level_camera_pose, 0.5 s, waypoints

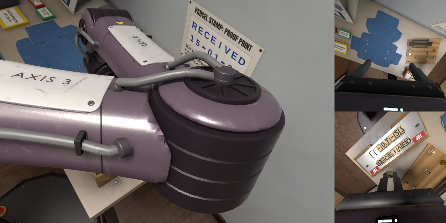R -93 515 335, 0 100 0, -10 0 100, 15. L -225 239 747, 0 100 0, 82 0 -57, 110. Base. Camera 635, 7 79 61, 100 -8 0
R477629334500600500490500600015 L444560437500600500582500443110 B500500500

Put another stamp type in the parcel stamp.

R463629323500600500571500570000
